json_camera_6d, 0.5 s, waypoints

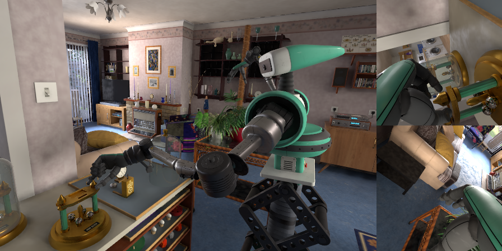R 325 -293 1386, -3 97 23, -85 -14 50, 96, tips 15 -12 123, 21 106 124, 4 106 125, -13 107 122, -28 104 102. L -334 206 736, -49 63 -60, 84 16 -52, 18, tips 15 -23 125, 15 -70 125, 6 -43 72, -10 -41 64, -22 -40 58. Base. Camera 1332, 4 -97 -22
{"right": {"position": [0.325, -0.293, 1.386], "rotation": [-0.522, 0.181, -0.834, -0.852, -0.142, 0.503], "gripper": 0.096, "thumb": [0.015, -0.012, 0.123], "index": [0.021, 0.106, 0.124], "middle": [0.004, 0.106, 0.125], "ring": [-0.013, 0.107, 0.122], "little": [-0.028, 0.104, 0.102]}, "left": {"position": [-0.334, 0.206, 0.736], "rotation": [0.234, 0.758, 0.608, 0.839, 0.159, -0.520], "gripper": 0.018, "thumb": [0.015, -0.023, 0.125], "index": [0.015, -0.070, 0.125], "middle": [0.006, -0.043, 0.072], "ring": [-0.010, -0.041, 0.064], "little": [-0.022, -0.040, 0.058]}, "base": [0.000, 0.000, 0.000]}

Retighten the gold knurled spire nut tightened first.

{"right": {"position": [0.325, -0.293, 1.386], "rotation": [-0.522, 0.181, -0.834, -0.853, -0.142, 0.503], "gripper": 0.096, "thumb": [0.015, -0.012, 0.123], "index": [0.021, 0.106, 0.124], "middle": [0.004, 0.106, 0.125], "ring": [-0.013, 0.107, 0.122], "little": [-0.028, 0.104, 0.102]}, "left": {"position": [-0.333, 0.163, 0.724], "rotation": [0.240, 0.662, 0.710, 0.889, 0.144, -0.434], "gripper": 0.017, "thumb": [0.015, -0.024, 0.125], "index": [0.015, -0.070, 0.125], "middle": [0.006, -0.044, 0.073], "ring": [-0.010, -0.040, 0.066], "little": [-0.022, -0.040, 0.058]}, "base": [0.000, 0.000, 0.000]}
